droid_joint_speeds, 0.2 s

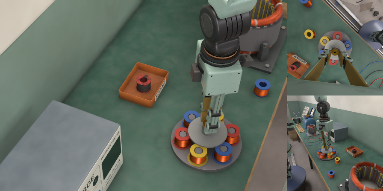R joints -48 39 128 1 12 -75, 424 441 99, 0 0 -100, -85 -53 0, 31. Torso joints 146. Camera -368 262 1066, 61 29 -74, 42 -91 -1

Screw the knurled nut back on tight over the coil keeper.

[0.01, 0.00, 0.01, 0.09, -0.02, 1.45, 0.89, 0.000]
